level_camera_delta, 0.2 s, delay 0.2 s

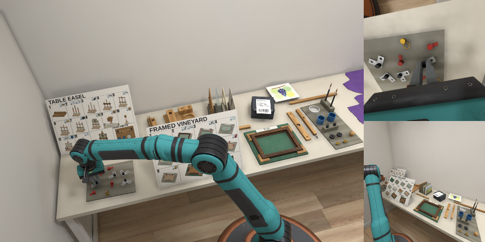R -479 1185 819, 0 100 0, -96 0 -29, 11. Base. Camera 2008, -5 70 71, 100 6 0

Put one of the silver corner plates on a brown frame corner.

R563425570500488499490 B500500500
